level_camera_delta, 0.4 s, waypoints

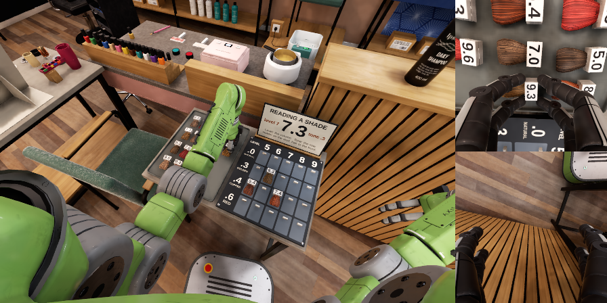R 553 609 157, 0 100 0, -98 0 18, 126, tips 18 -74 147, 18 74 147, -18 74 147, -18 -74 147. L 8 660 471, 0 100 0, 39 0 92, 15, tips 19 15 147, 18 -16 147, -18 -15 147, -18 16 146. Base. Head 10 56. Camera 684, 0 83 55, 100 0 0

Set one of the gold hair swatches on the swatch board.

R500500500500500500500 L500493500500500500485t500497499i500505498m500503499r500497499 B500500500
